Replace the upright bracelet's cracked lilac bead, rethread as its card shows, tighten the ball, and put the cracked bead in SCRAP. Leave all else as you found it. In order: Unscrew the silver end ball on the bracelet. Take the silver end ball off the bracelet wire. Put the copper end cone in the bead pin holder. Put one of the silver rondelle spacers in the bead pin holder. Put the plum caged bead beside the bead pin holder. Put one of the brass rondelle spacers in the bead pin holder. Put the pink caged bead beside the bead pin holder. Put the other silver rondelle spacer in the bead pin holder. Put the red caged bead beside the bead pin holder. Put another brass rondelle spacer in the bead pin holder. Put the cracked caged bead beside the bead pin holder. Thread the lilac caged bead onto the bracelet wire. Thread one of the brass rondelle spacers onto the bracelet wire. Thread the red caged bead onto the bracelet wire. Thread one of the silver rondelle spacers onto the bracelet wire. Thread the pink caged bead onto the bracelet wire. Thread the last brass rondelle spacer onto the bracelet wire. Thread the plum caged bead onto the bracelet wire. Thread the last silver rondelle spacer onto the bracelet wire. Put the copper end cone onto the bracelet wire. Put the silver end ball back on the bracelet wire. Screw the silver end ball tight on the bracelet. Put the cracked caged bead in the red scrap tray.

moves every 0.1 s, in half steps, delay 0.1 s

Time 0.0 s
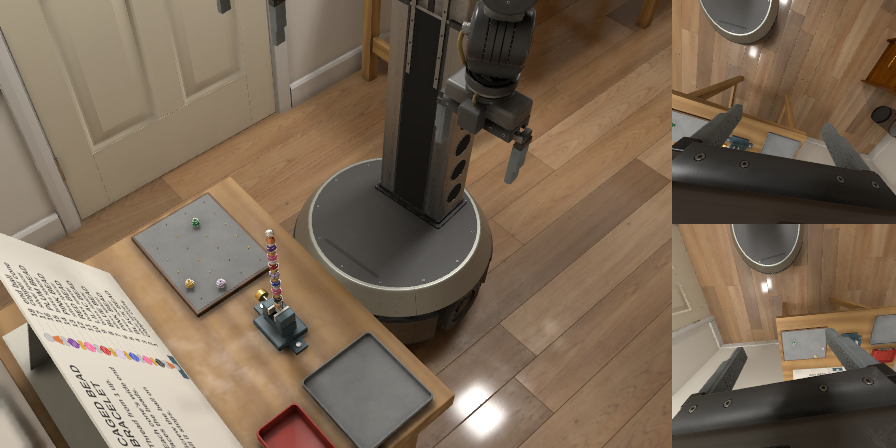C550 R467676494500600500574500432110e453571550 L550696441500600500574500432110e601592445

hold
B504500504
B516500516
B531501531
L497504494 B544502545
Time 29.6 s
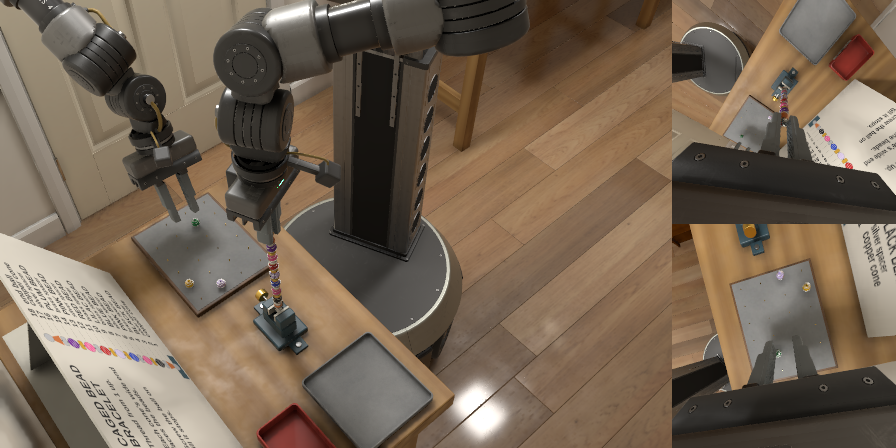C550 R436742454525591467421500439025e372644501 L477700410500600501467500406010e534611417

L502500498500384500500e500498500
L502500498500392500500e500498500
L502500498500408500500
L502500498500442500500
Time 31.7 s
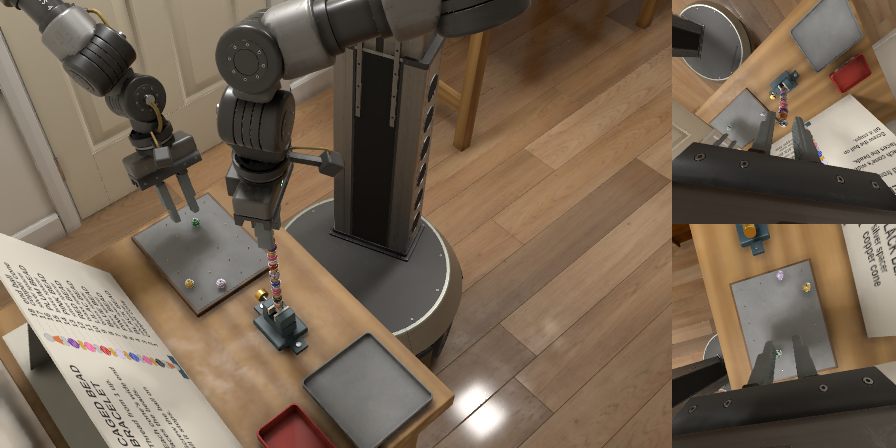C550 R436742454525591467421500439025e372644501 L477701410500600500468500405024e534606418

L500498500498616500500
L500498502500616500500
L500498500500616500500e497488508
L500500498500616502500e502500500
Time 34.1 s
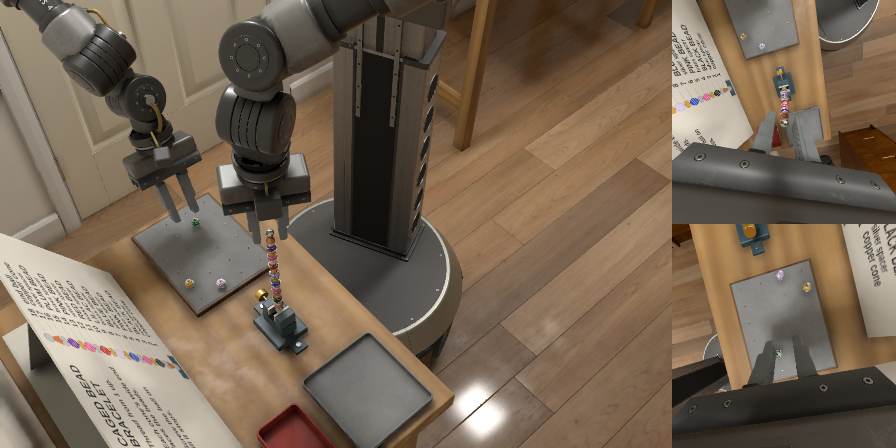C550 R436742454525591467421500439025e372644501 L477700410500600500598500520024e530598423

hold
hold
hold
hold
L500498500500480500500
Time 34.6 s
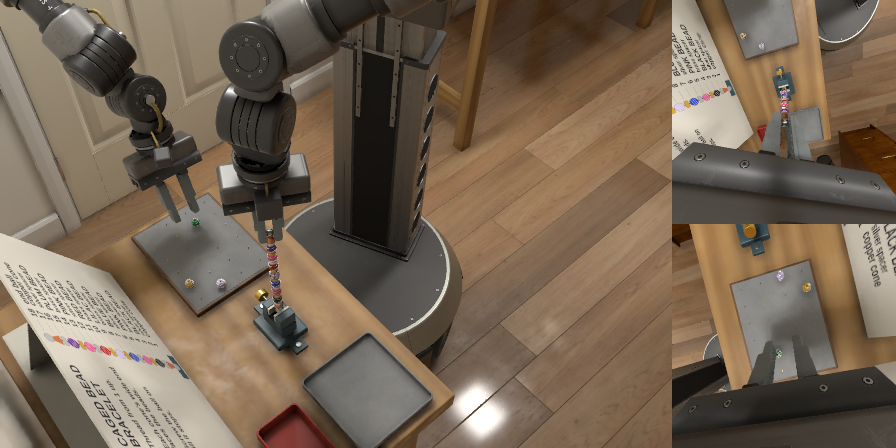C550 R436742454525591468421500439025e372644501 L477701410500600500598500520010e530598423

L500498500500444500500
L500498500500412500500
L500498500500394500500
L498498500500386500500
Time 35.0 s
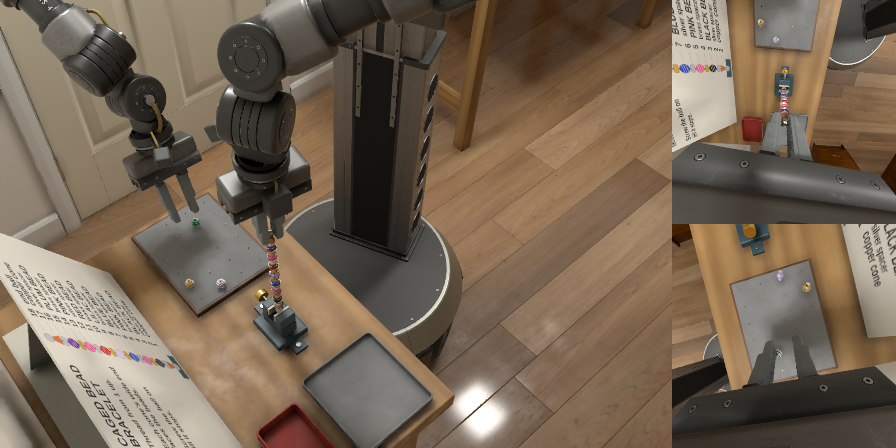C550 R436742454525591468421500439025e372644501 L477701410500600500580500560010e531601422

L498498500500384500500
L498498500500384500500
L498498500500382502500
L498498498500384502500
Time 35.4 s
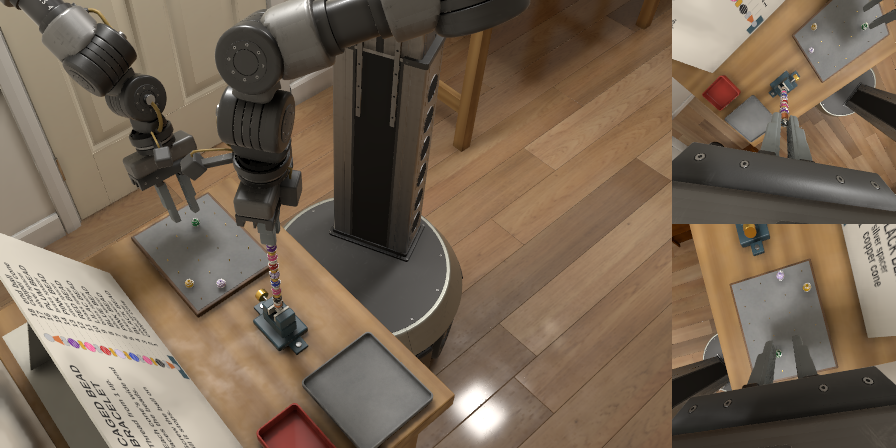C550 R436742454525591467421500439025e372644501 L477701410500600500510500599010e533606419

L498498498500384500500
L498498498502384500500e503514494
L498498498500382500500e502504498
L498498498500382500500e502498500
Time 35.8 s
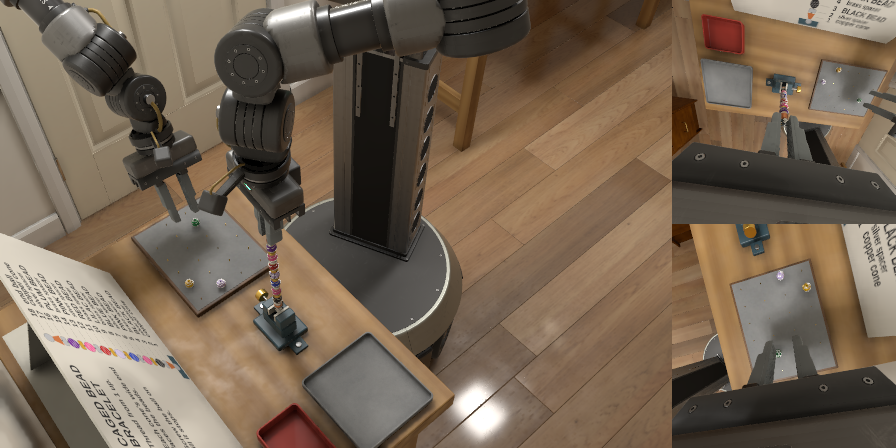C550 R436742454525591467421500439025e372644501 L477701410500600501433499575010e535611416

L499498496500384500500e502498500
L499500496500384500500e500500500
L499500496500382500500e500500500
L499500496500384500500e500494502
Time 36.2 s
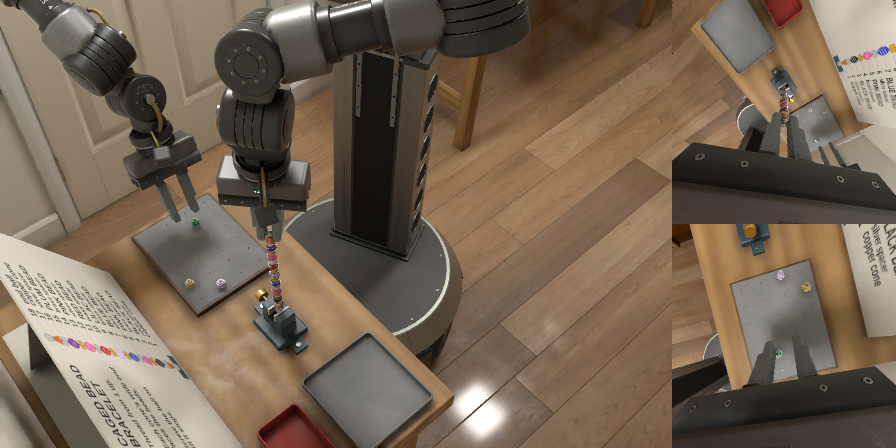C550 R436742454525591467421500439025e372644501 L477701410500600501400500501010e535611416

L501500496500384500500e498496502
L501500496500384500500e500498500
L501500496500382500500e500500500
L501500496500382500500e500500500
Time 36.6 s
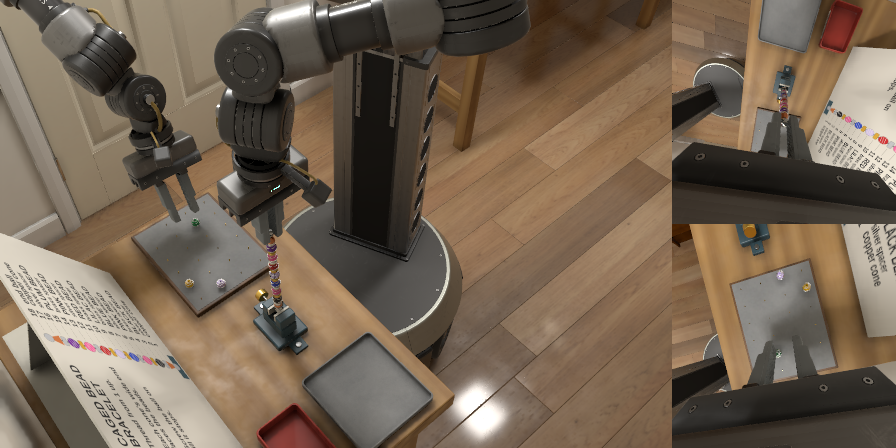C550 R436742454525591467421500439025e372644501 L477700410499600500432500427010e535611416

L501500496500384498500e502500500
L502500498502382498500e500500500
L502500498502384500500e500498500
L502500498500390500500e500500500
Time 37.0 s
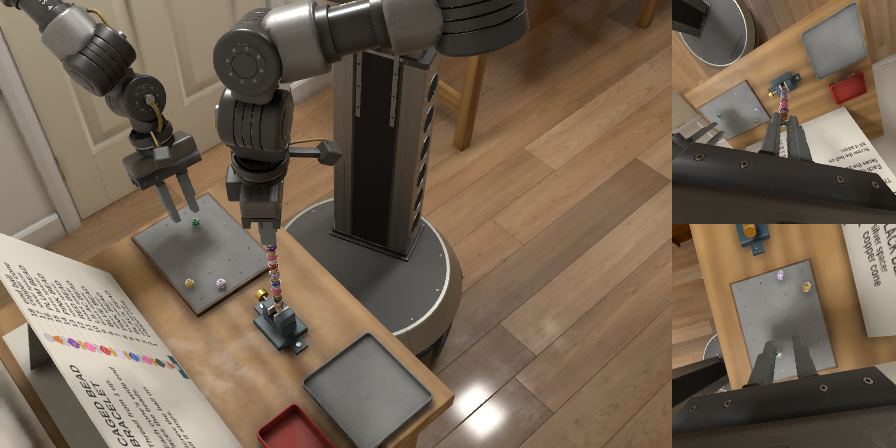C550 R436742454525591467421500439025e372644501 L477700410500600500508500400010e534611417

L502500498500396500500e502498500
L502500498500422500500
L500500498502462500500
hold
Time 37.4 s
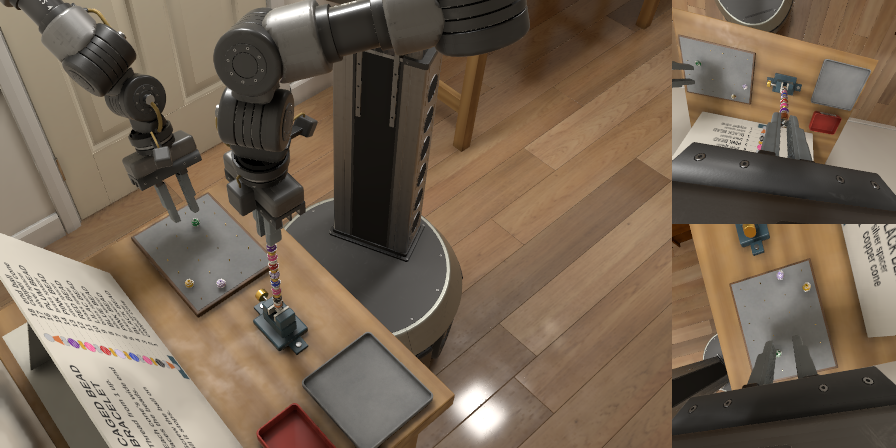C550 R436742454525591467421500439025e372644501 L477700410500600500565500424010e535611416

hold
L500500500500502500515
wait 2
L502500500500500500500
hold
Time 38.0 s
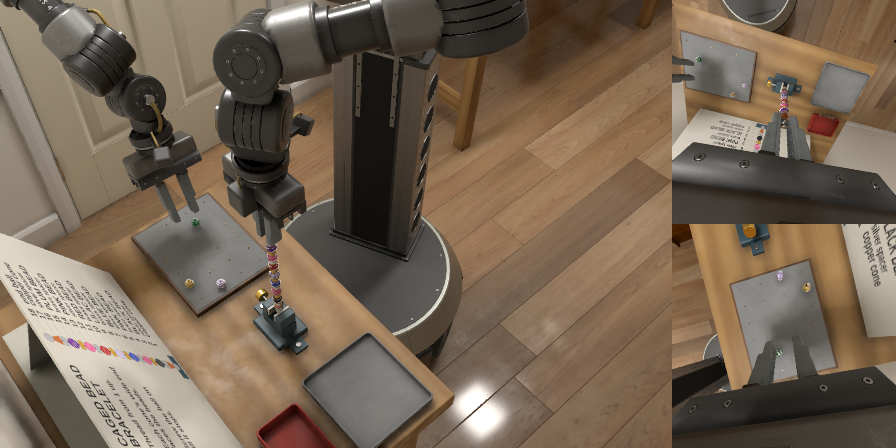C550 R436742454525591467421500439025e372644501 L477700410500600501567500425010e535611416

hold
hold
L500500500
L500500500500506500500
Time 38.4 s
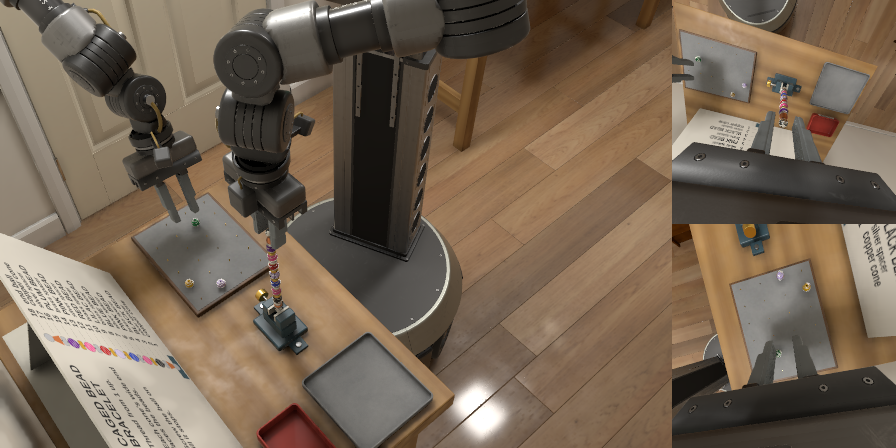C550 R436742454525591468421500439025e372644501 L477701410500600501567500426025e535611416

L500498500500538500500
L500498500500572500500e497480508
L500500500500598502500
L500500502500610502500
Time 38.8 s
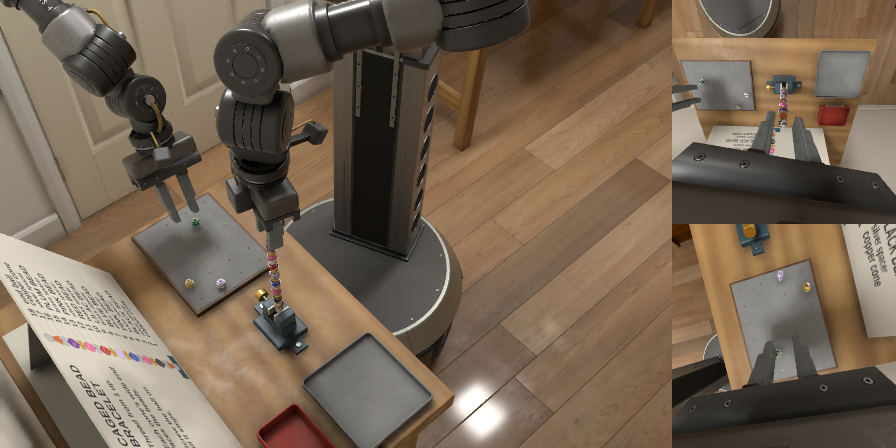C550 R436742454525591468421500439025e372644501 L477700410500600501538501408025e534609417

L500498502498616502500e492472513
L500498500498616500500
L500500500500616500500
L500500500500616500500e490474515
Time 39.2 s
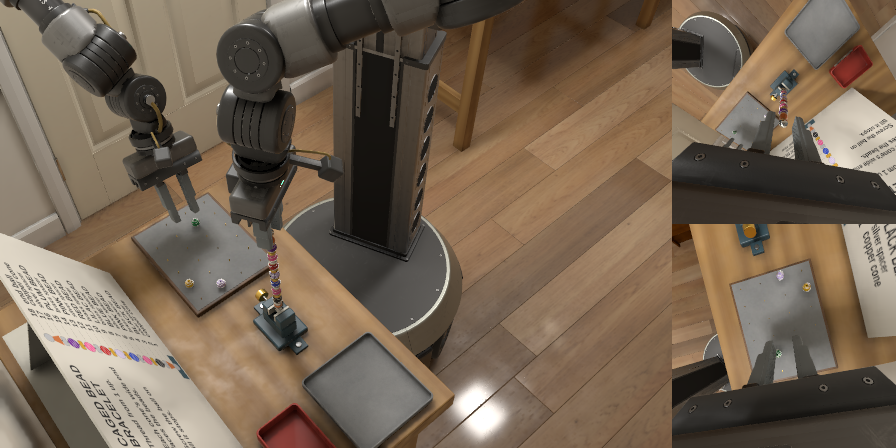C550 R436742454525591468421500439025e372644501 L477700410500600500458500409025e533604419

L500498500500618502500e492480511
L500498500500616502500
L500500500500616502500e502500498
L500500500498616500500e500504498
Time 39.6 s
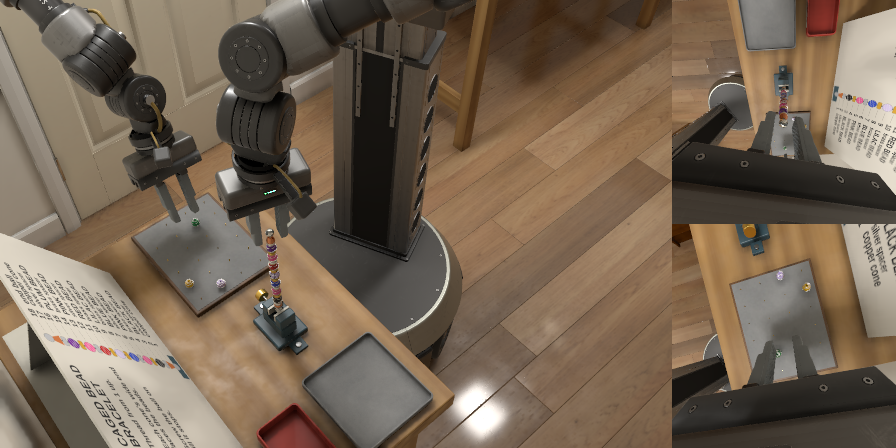C550 R436742454525591467421500439025e372644501 L477700410500600501405500469025e531600422

L500500500498618500500e500504498
L500498500500618500500e502500500
L500498500500618502500
L502500500500614502500e500498500
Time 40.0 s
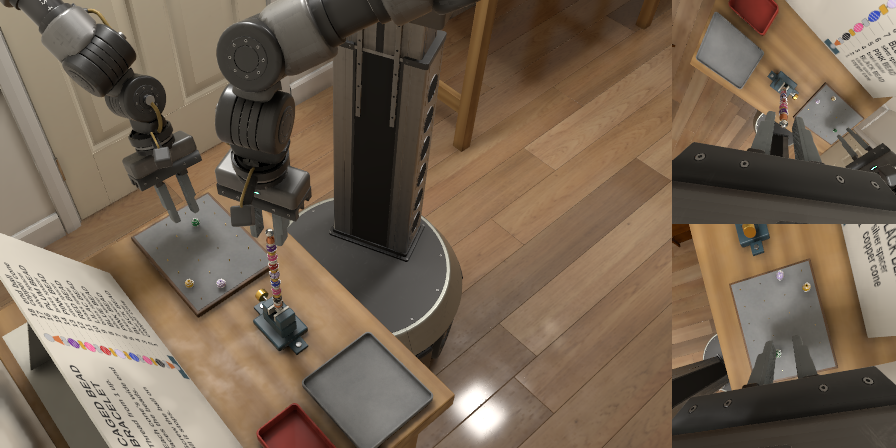C550 R436742454525591468421500439025e372644501 L477700410500600501414500550025e531601421

L502500500500616500500e498498502
L500500500500616500500e500504498
L498500500500618502500e500500500
L500500500500618502500e502498500
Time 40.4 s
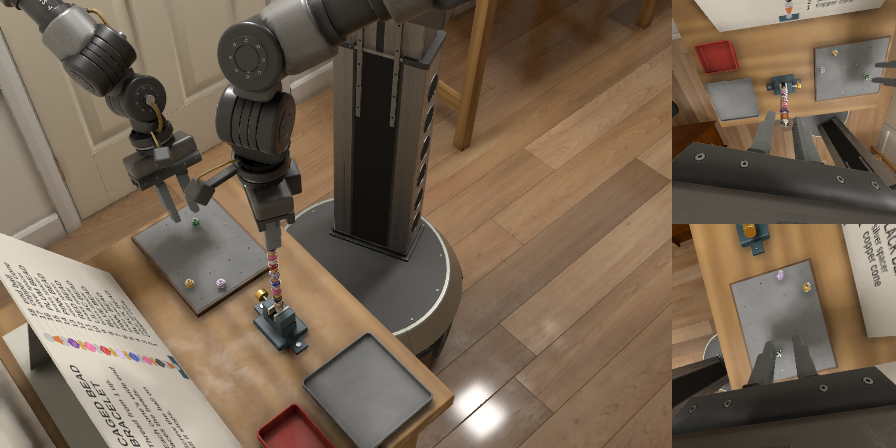C550 R436742454525591468421500439025e372644501 L477700410500600501478499598025e531600422

L502498500498616500500e500502500
L502498500498616500500
L500500500500618500500e500502498
L500500500500616500500
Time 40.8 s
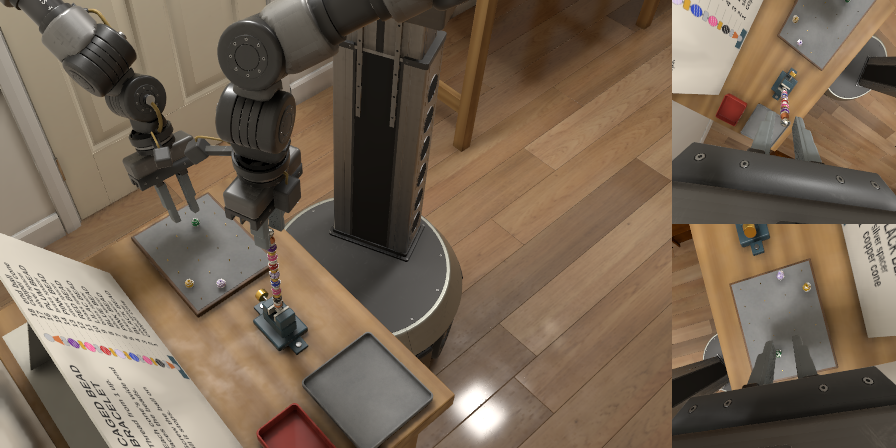C550 R436742454525591468421500439025e372644501 L477700410500600500558500581025e531600422

L500500502500606500500
L500498500500592500500
L500500502500558500500
hold
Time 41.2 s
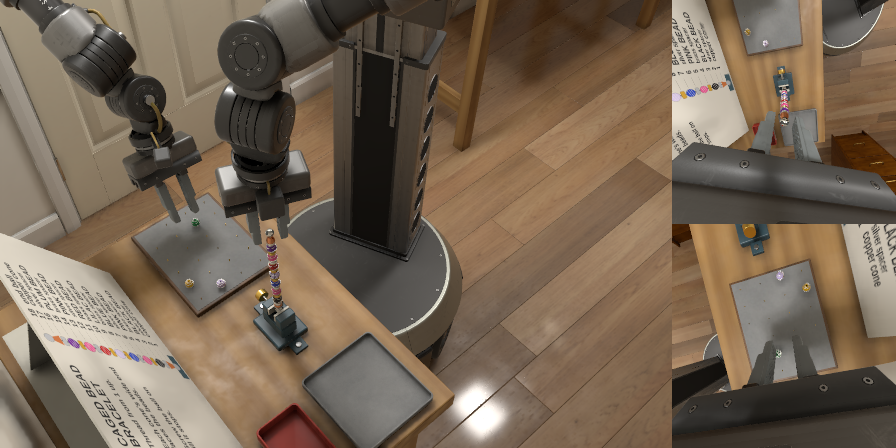C550 R436742454525591468421500439025e372644501 L477700410500600500597500524025e530598423

hold
L500500498502500500475
hold
hold
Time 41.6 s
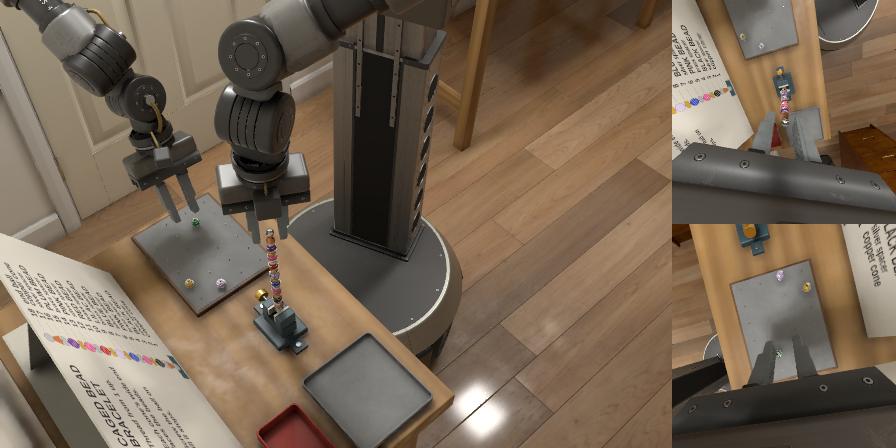C550 R436742454525591468421500439025e372644501 L477700410500600501598500520025e530597424

hold
hold
hold
L500498502498494500500
L500498502498462500500
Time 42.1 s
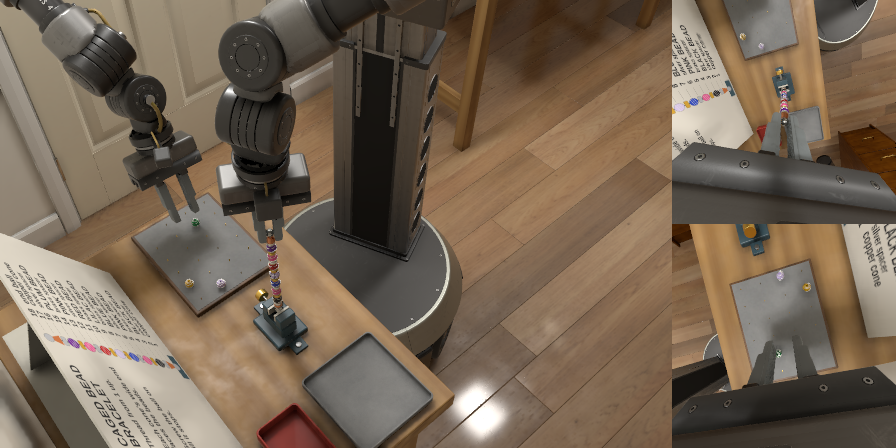C550 R436742454525591468421500439025e372644501 L477700410500600501598499520010e530598424

L500498502500426500500
L500498502502400502500
L498498502500388502500
L498498500500384500500
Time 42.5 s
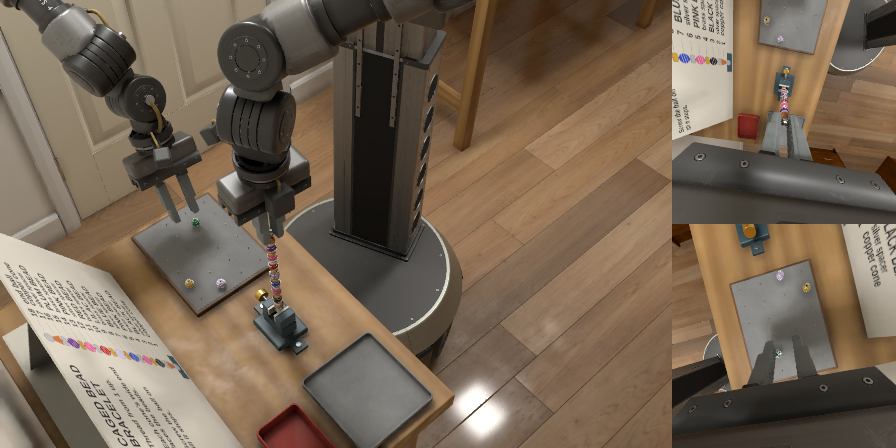C550 R436742454525591468421500439025e372644501 L477700410500600501580500560010e531600422

L498498500500382500500
L498498500500382500500
L498498500500384500500
L496498497500382500500
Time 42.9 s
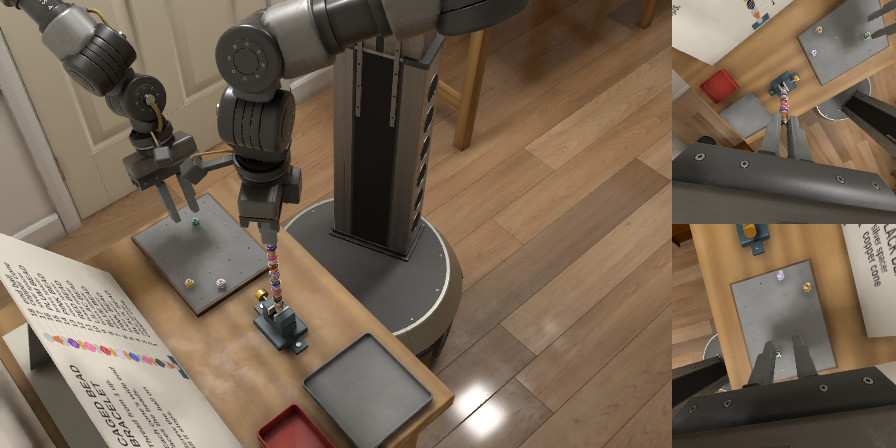C550 R436742454525591467421500439025e372644501 L477700410500600501500499600010e533606419

L496498497500382500500
L496498497498384500500e505516495
L498498498498382500500e504502499
L499498496498382500500e502498500
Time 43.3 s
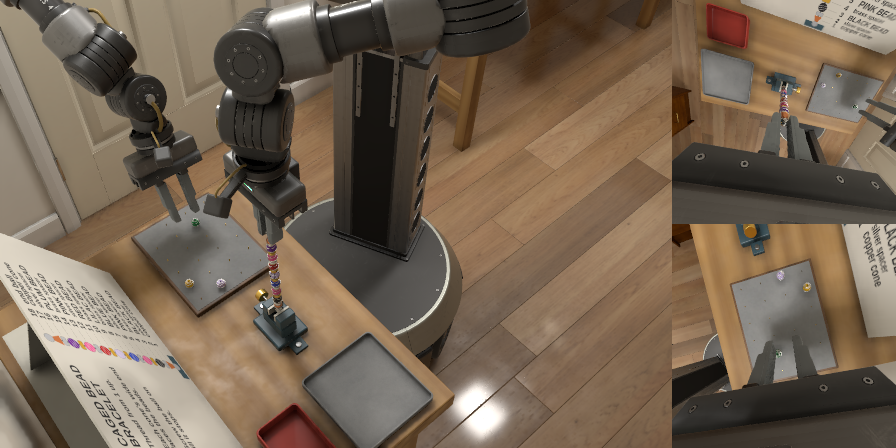C550 R436742454525591467421500439025e372644501 L477700411500600501426499568010e535611417

L499498496500384500500e500498500
L499498496500384500500e500498500
L499498496500384500500e498494502
L501498496500384498500e498498502
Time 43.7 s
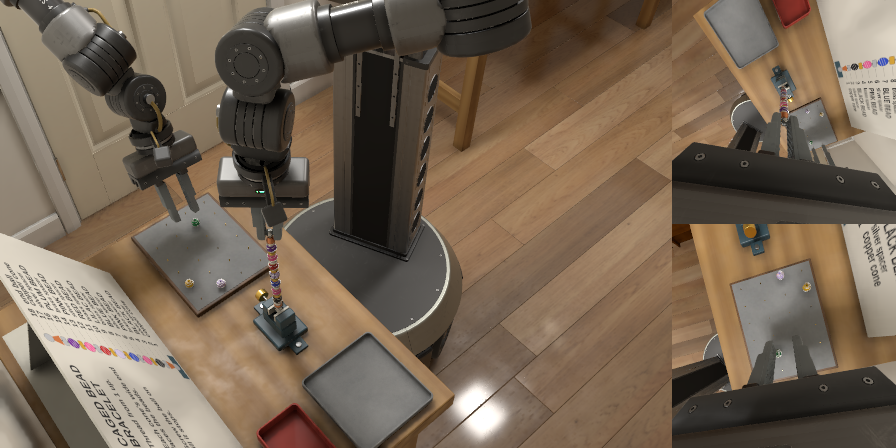C550 R436742454525591467421500439025e372644501 L477700411499600501400499492010e535611416

L501498496500382498500e498498502
L501498496500382498500e500500500
L501498496498382500500e498496502
L503498496500384500500e500498500
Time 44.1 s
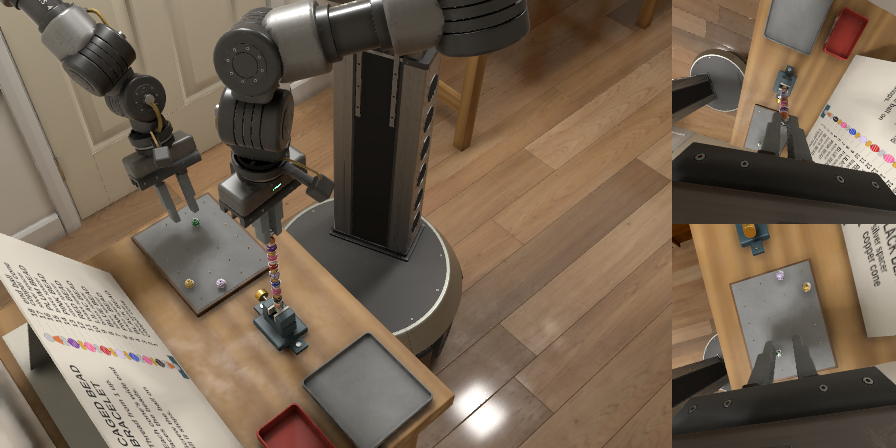C550 R436742454525591467421500439025e372644501 L477700410500600501440500420010e535611416

L503500496500382498500e500496502
L503500496502382498500e498498502
L502500498500384498500e498498502
L502500498500394500500
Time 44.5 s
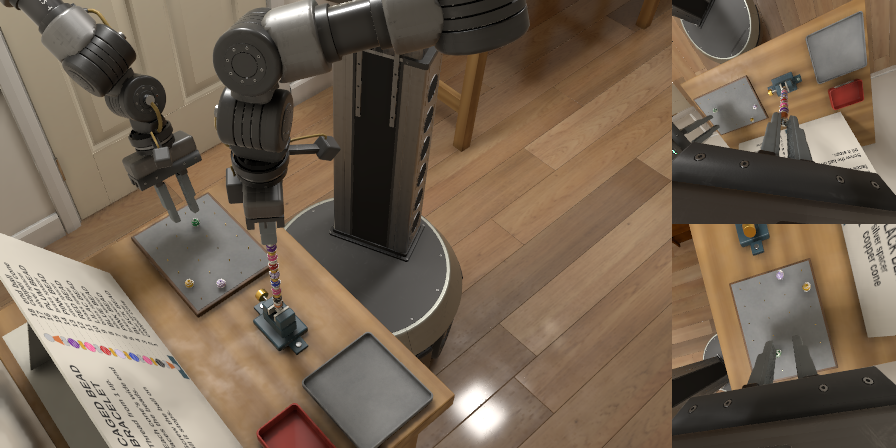C550 R436742454525591467421500439025e372644501 L476700410500600501518501402010e534610417

L502500498500406500500
L502500500500442500500
L502500500500478500500
hold
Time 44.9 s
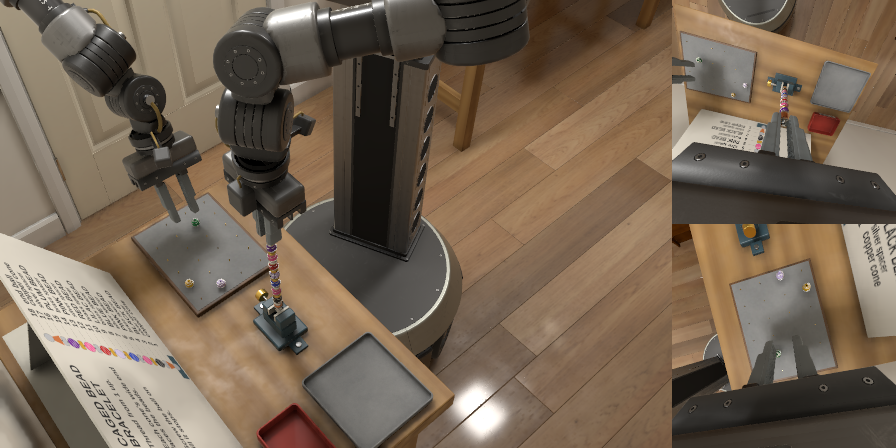C550 R436742454525591468421500439025e372644501 L477700410500600500566500425010e535613416

hold
hold
L502496500e495486505
L502494498e495480507
hold
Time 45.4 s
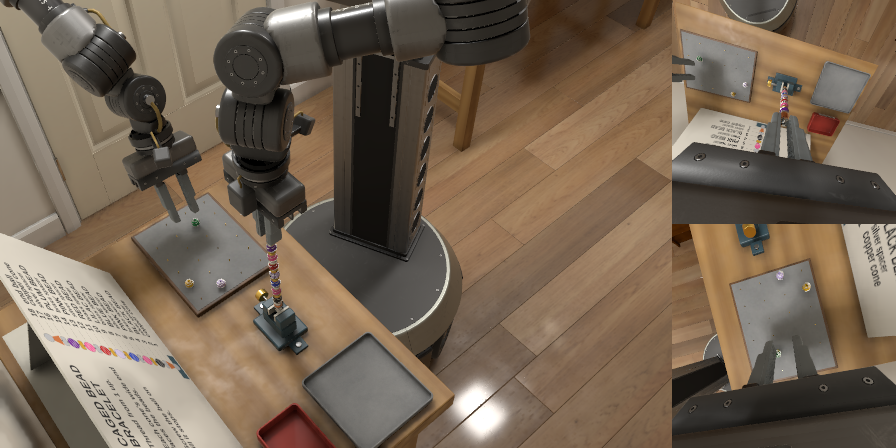C550 R436742454525591467421500439025e372644501 L477700410499600500566501425010e535612416

hold
L500498500500500500500
hold
hold
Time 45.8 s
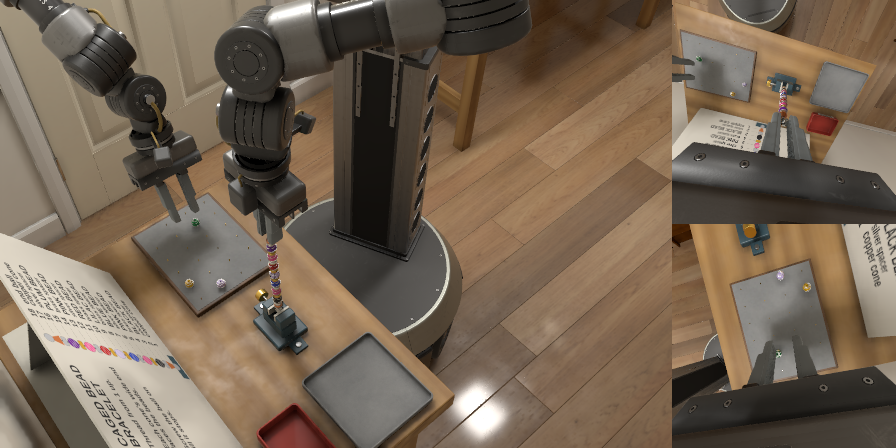C550 R436742454525591468421500439025e372644501 L477699410500600500567500425010e535610417

L500500502
hold
R505496497 L500494500
R509490491 L500488500
R519480480 L500478500
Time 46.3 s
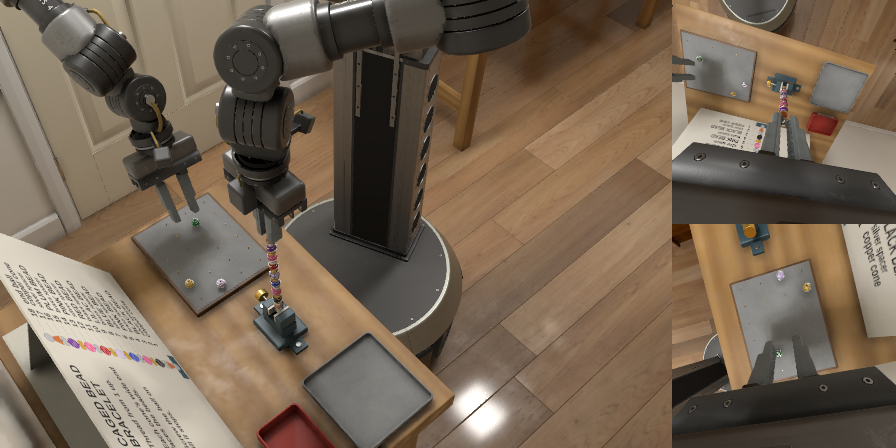C550 R436742454525591468421500439025e372644501 L477699410500600500567500425010e535610417

R528468472 L504474499
R540452457 L511478493
R550442446 L520488485
R557436439 L534494471
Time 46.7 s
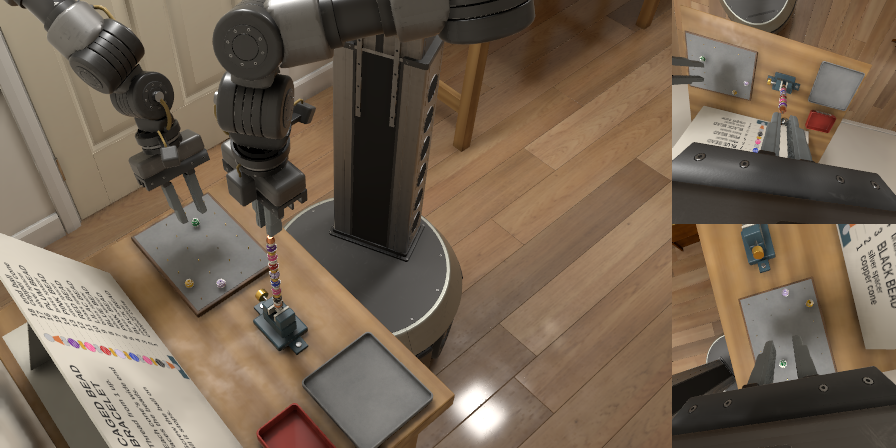C550 R442736448525591467421500439025e377640495 L477695409500600500567500425010e536607417

R559432438 L551498457
R561430438e562442448 L566500445
R561430438 L576500436e562494487
R561432438 L582500433e562494489
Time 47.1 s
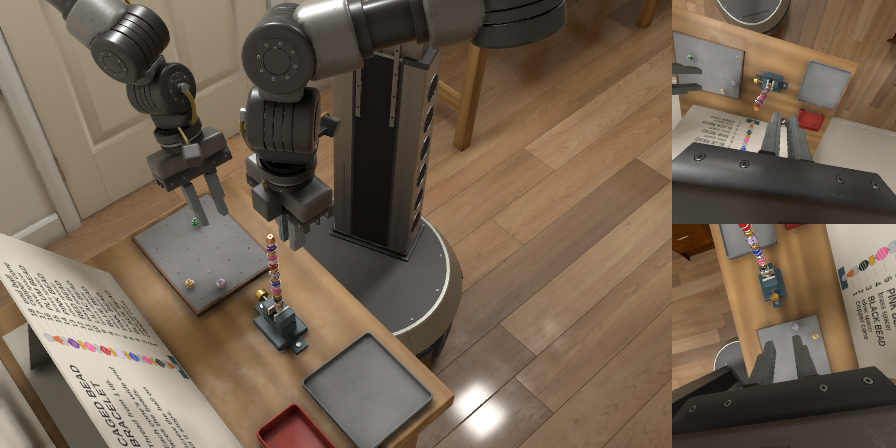C550 R452724437525591468421500439025e388630484 L485694403500600500566501425010e545607414

R560432436 L582498431e562496491
R560440436 L582500433e556500492
R558448435 L576498436
R553462439 L564500446
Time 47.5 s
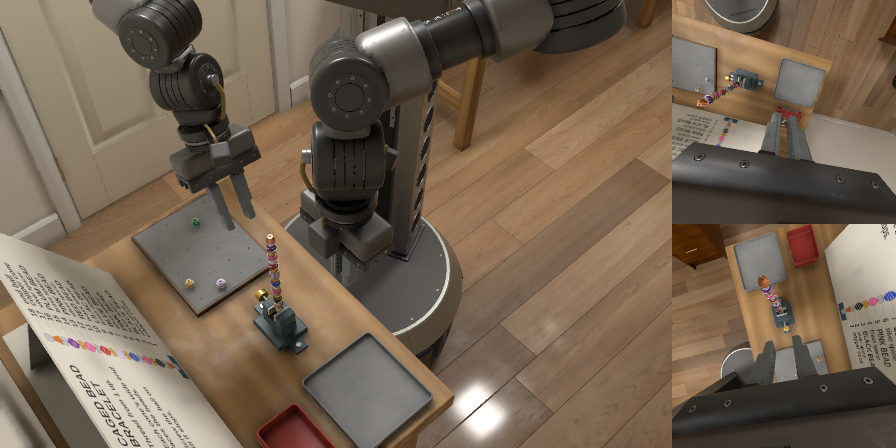C550 R466708423525591468421500439025e401620476 L504694387499600501566501425010e557606412

R546474444 L548500458
R534486456 L530500474
R522494471 L516500486
R512498484
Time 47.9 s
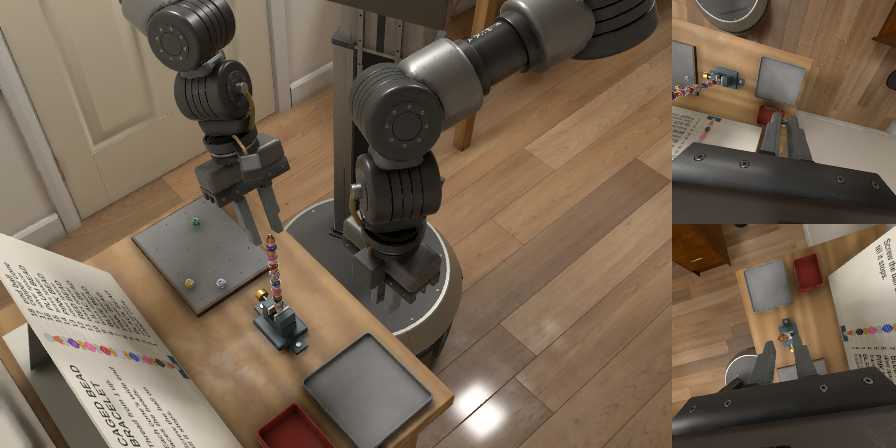C550 R476703411525591468421500439025e414617470 L515694378499600501567501425010e564607412

hold
hold
R500500500 L500498500
hold
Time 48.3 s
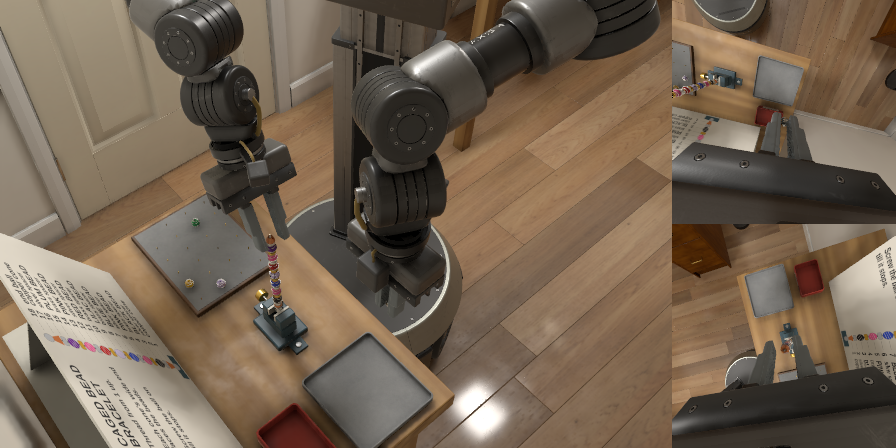C550 R478702409525591468421500439025e416618469 L515694377500600500567500425010e564607412

hold
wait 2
R500498502500500500482
hold
hold
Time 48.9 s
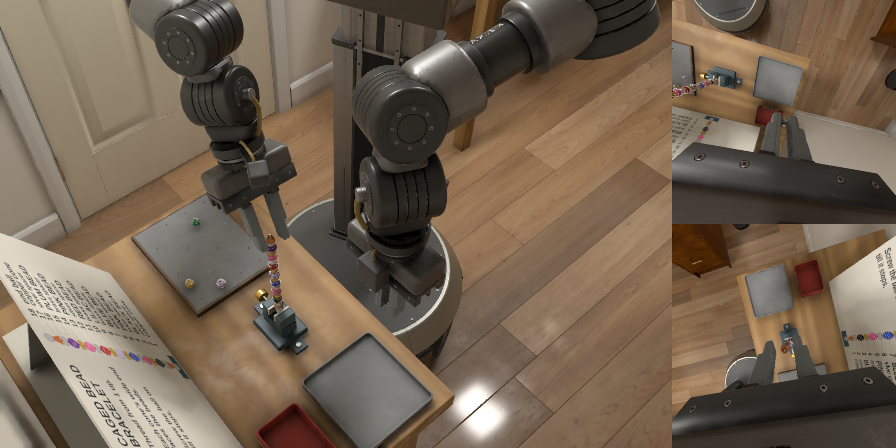C550 R478702409525591468421500439020e416618469 L515694377500600500567500425010e564607412

hold
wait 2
R500494500
R500486500
R500472500
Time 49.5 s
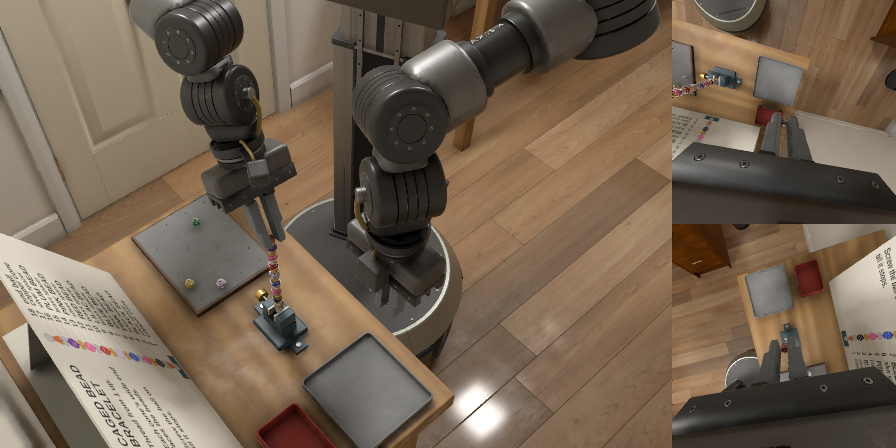C550 R478702409525591468421500439011e416618469 L515694377500600500567500425010e564607412

R500460502
R497456508
R494462517
R483478534
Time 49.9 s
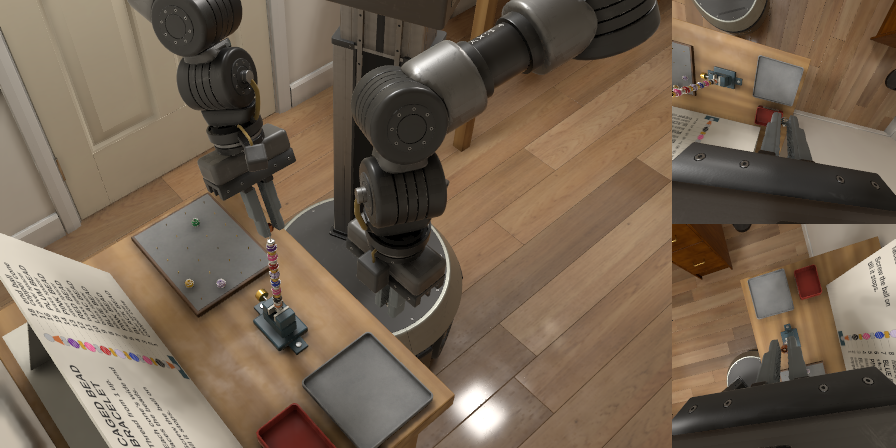C550 R478695409525591467421500439011e416613471 L515694377500600500567500425010e564607412

R477498551
R469526564
R468546570
R468568568
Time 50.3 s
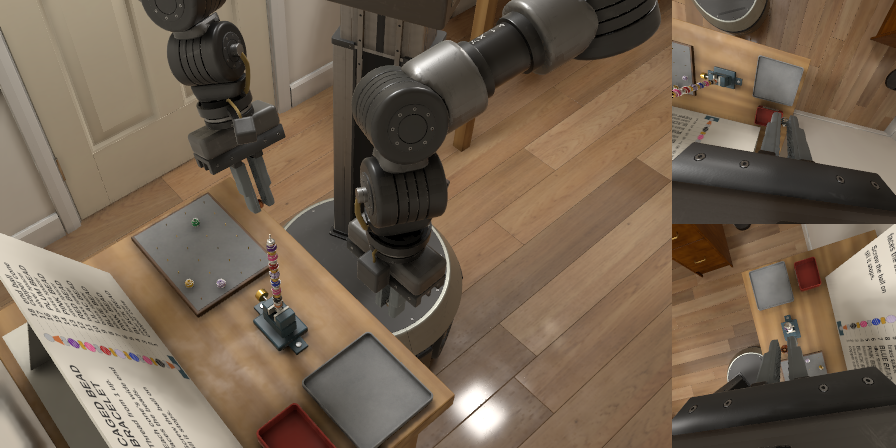C550 R473694419524591467421499439011e408611475 L516694377500600500567501425010e564607412

R471580563e460546513
R474592559502500500500
R474594559
R474594559
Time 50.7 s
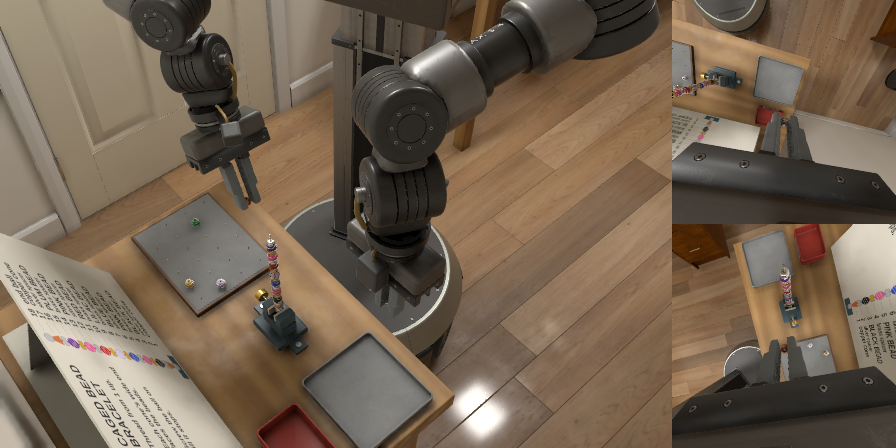C550 R467710432525591468421500439011e399621478 L515694377500600500567500425010e564607412

R474596559
R474596557
R474596555e466578526
R477596549e472576526
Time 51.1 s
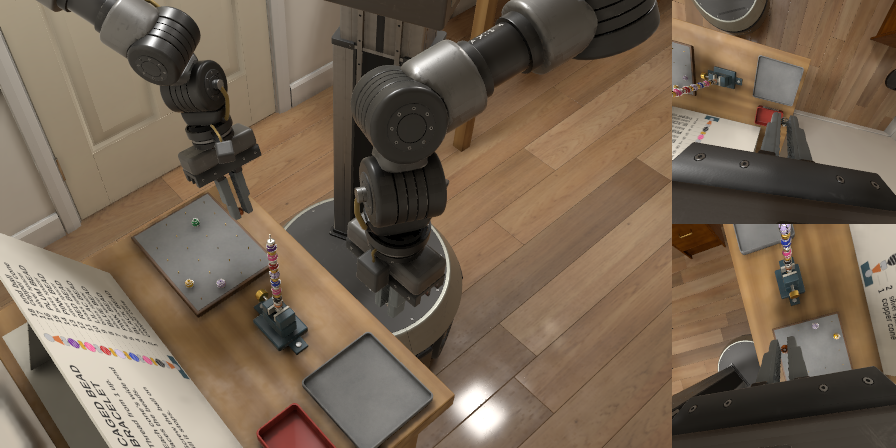C550 R462727442525591468421500439011e391637481 L515694377500600500567500425010e564607412

R482590540e478576527
R486580528e486570524
R492560517e494550517
R497542508
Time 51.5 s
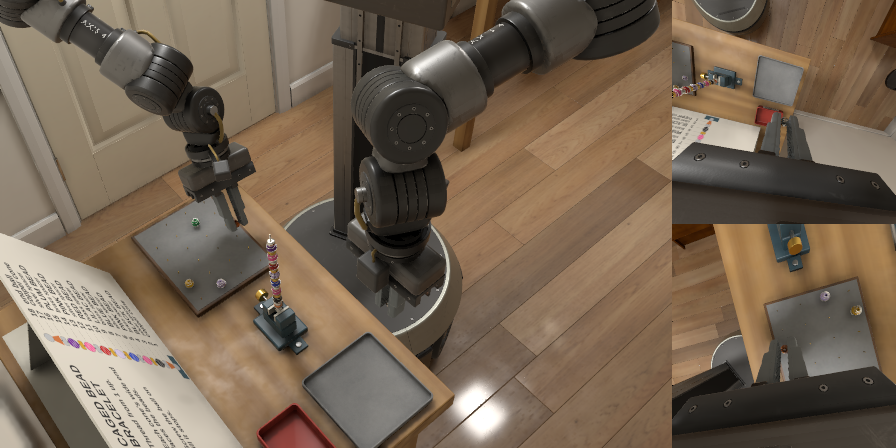C550 R458748452525592468421500439011e387652486 L515694377500600500567500425010e564607412

R499524504
R500510500
hold
hold
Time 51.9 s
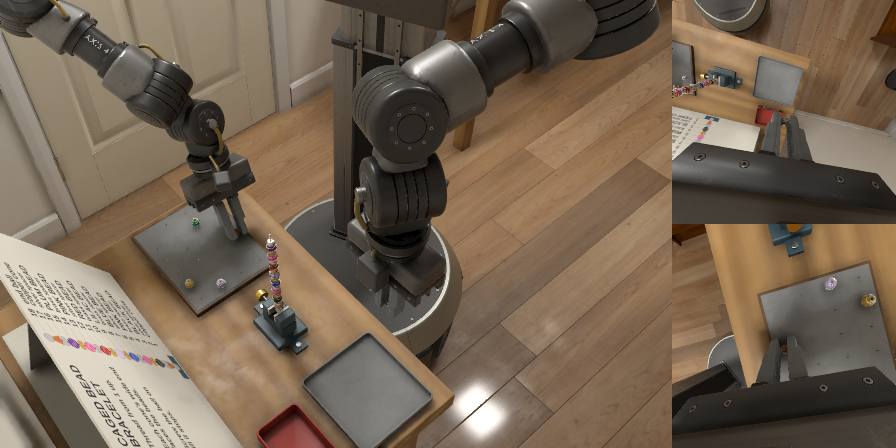C550 R457754453524592468421500439011e387657488 L515694377500600500567500425010e564607412

hold
R500500500
R500502498
R500504498
R500506500
R500508500
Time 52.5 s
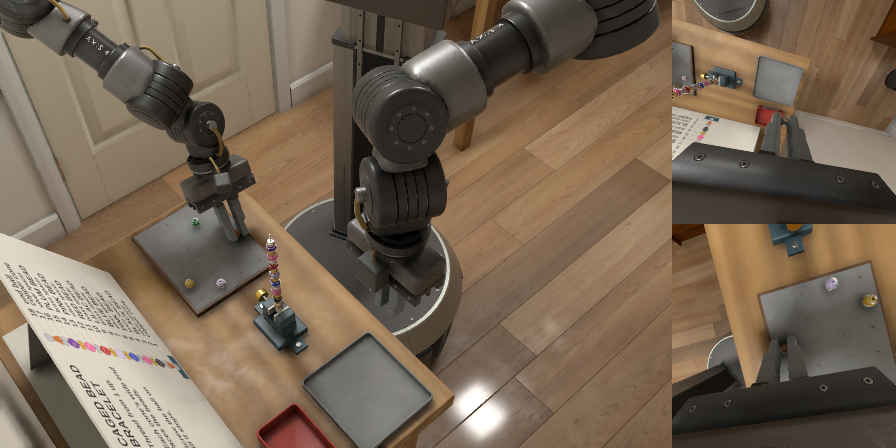C550 R457755453525591468421500439011e387658488 L515694377500600500567500425010e564607412

R500508500
hold
hold
R500502502500500500514
hold
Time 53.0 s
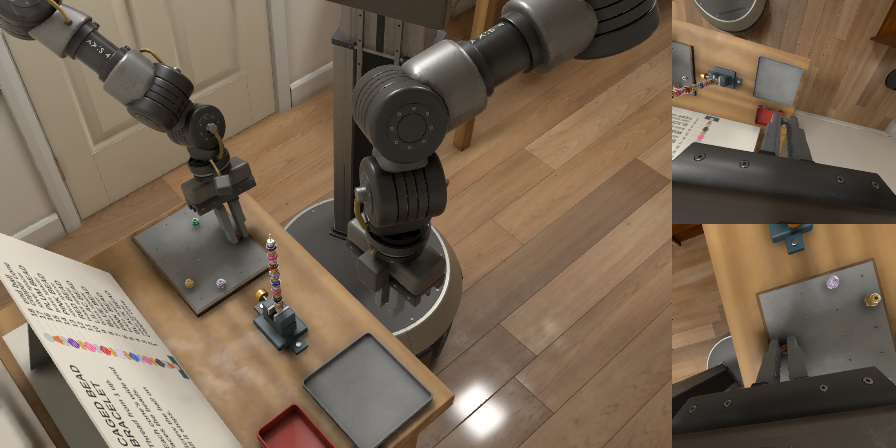C550 R457756453525591468420500439011e387659488 L515694377500600500567500425010e564607412

hold
hold
R504500503
R502492502
